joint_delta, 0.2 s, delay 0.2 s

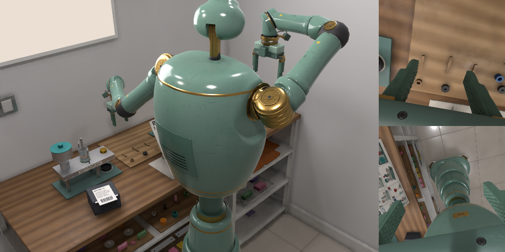R joints 124 8 -97 95 -90 104 -129, 346 26 551, 0 0 -100, 0 -100 0, 110. L joints -25 39 66 69 77 -115 65, 55 723 177, 0 0 -100, 100 0 0, 64. Torso joints 537. Base. Camera -847 -838 1113, 58 65 -48, 74 -67 -3

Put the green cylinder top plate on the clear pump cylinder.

R500501500500500500499500 L500500500501500499501500 B552499501
